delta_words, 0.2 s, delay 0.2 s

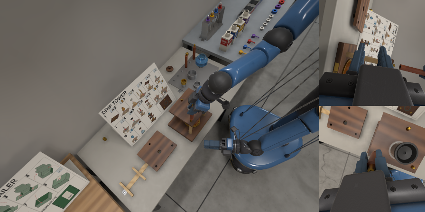R 57 689 365, -38 92 6, 16 0 99, 18. L 132 887 266, -98 13 16, -13 -99 2, 30. Base. Camera 988, -11 86 49, 99 12 0

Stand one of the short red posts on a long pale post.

R left 1 down 13 away 1 close 18 L right 0 B500500500
